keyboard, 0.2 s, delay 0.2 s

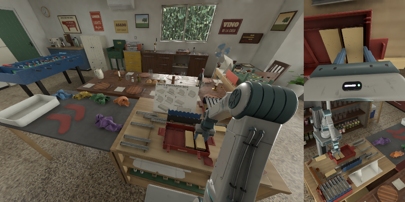R 344 641 423, -1 100 1, 98 1 -22, 55. Base. Camera 726, 0 59 81, 100 0 0

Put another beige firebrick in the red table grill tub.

> d1 f5 k1 l1 x14
